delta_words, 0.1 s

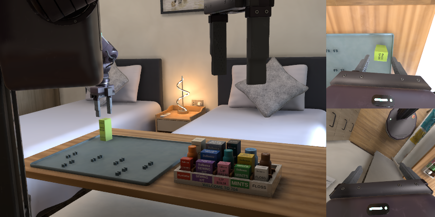R 91 44 473, 0 100 0, -20 0 98, 110. L -275 317 1607, -1 100 0, 53 0 85, 64. Base. Camera 448, -1 19 98, 100 4 0

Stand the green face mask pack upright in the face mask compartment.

R right 0 tipaway 0 L right 0 B500500500
